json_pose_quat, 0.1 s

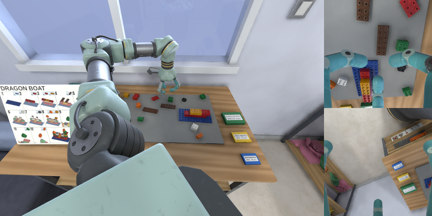R 425 -153 382, 0 0 -100, 0 100 0, 142, tips 0 -82 147, 71 41 147, -71 41 147. L 382 556 148, 0 0 -100, 13 99 0, 35, tips 0 26 133, 22 -13 132, -22 -12 132. Base. Head 59 46. Camera 66 71 611, 35 60 -72, 86 -51 0
{"right": {"position": [0.425, -0.153, 0.382], "rotation": [0.001, 0.000, -1.000, 0.000], "gripper": 0.142, "thumb": [0.000, -0.082, 0.147], "index": [0.071, 0.041, 0.147], "middle": [-0.071, 0.041, 0.147]}, "left": {"position": [0.382, 0.556, 0.148], "rotation": [0.001, 0.067, 0.998, 0.002], "gripper": 0.035, "thumb": [0.000, 0.026, 0.133], "index": [0.022, -0.013, 0.132], "middle": [-0.022, -0.012, 0.132]}, "base": [0.000, 0.000, 0.000], "head": [1.035, 0.802]}

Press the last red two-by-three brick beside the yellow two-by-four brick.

{"right": {"position": [0.425, -0.153, 0.383], "rotation": [0.000, 0.000, -1.000, 0.001]}, "left": {"position": [0.348, 0.612, 0.131], "rotation": [0.000, -0.068, 0.998, 0.001], "gripper": 0.036, "index": [0.023, -0.013, 0.133], "middle": [-0.023, -0.013, 0.132]}}
